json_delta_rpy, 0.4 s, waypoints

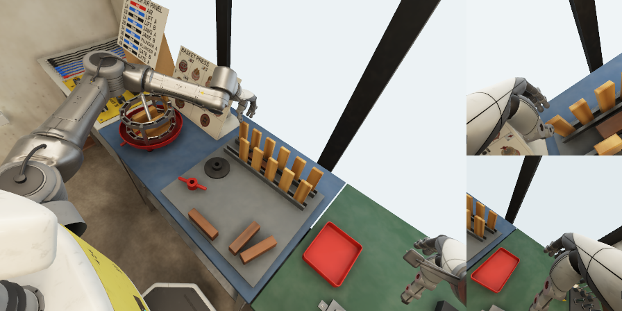R 558 -361 305, 0 0 -100, 100 0 0, 104, tips 9 -10 133, 25 112 135, 7 113 135, -11 113 131. L 756 281 180, 1 0 -100, -100 -4 -1, 34, tips 14 -25 135, 26 -76 136, 7 -76 136, -11 -43 71. Base. Camera 211 -175 782, 47 44 -77, 71 -70 3

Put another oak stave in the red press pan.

{"right": {"position": {"x": -0.3, "y": 0.1, "z": 0.2}}, "left": {"position": {"x": -1.9, "y": 0.8, "z": -14.2}, "rotation": {"roll": 0.4, "pitch": 0.4, "yaw": 0.0}, "grip": 0.24, "thumb": {"thumb_x": 1.0, "thumb_y": -5.5, "thumb_z": 0.0}, "index": {"index_x": 0.0, "index_y": 6.0, "index_z": 0.0}, "middle": {"middle_x": 0.0, "middle_y": 5.0, "middle_z": 0.0}, "ring": {"ring_x": 0.0, "ring_y": -0.2, "ring_z": -0.2}}}
